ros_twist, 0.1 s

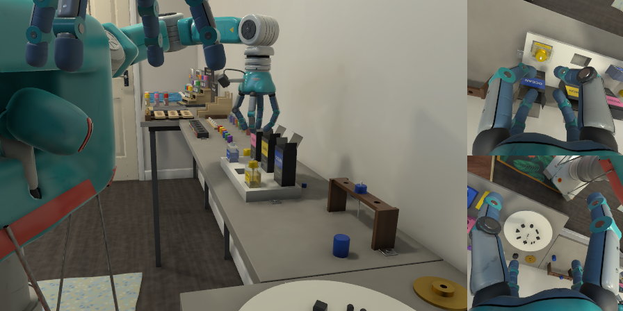R 294 -141 324, 0 0 -100, 0 100 0, 126, tips 0 -73 123, 72 0 123, 0 72 123, -72 0 123. L 348 438 169, -1 -1 -100, -99 13 1, 36, tips 0 25 123, 25 0 123, 0 -25 123, -25 0 123. Base. Camera 424 -423 321, -14 96 -25, 99 15 1

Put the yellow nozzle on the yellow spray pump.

right_twist: {linear: {x: 0.000, y: 0.000, z: 0.000}, angular: {x: 0.00, y: 0.00, z: 0.00}}
right_gripper: {position: 0.126}
right_thumb: {thumb_x: 0.000, thumb_y: 0.000, thumb_z: 0.000}
right_index: {index_x: 0.000, index_y: 0.000, index_z: 0.000}
right_middle: {middle_x: 0.000, middle_y: 0.000, middle_z: 0.000}
right_ring: {ring_x: 0.000, ring_y: 0.000, ring_z: 0.000}
left_twist: {linear: {x: 0.032, y: 0.138, z: 0.022}, angular: {x: 0.00, y: 0.00, z: 0.74}}
left_gripper: {position: 0.036}
left_thumb: {thumb_x: 0.000, thumb_y: 0.000, thumb_z: 0.000}
left_index: {index_x: 0.000, index_y: 0.000, index_z: 0.000}
left_middle: {middle_x: 0.000, middle_y: 0.000, middle_z: 0.000}
left_ring: {ring_x: 0.000, ring_y: 0.000, ring_z: 0.000}
cmd_vel: {linear: {x: 0.000, y: 0.000}, angular: {z: 0.00}}
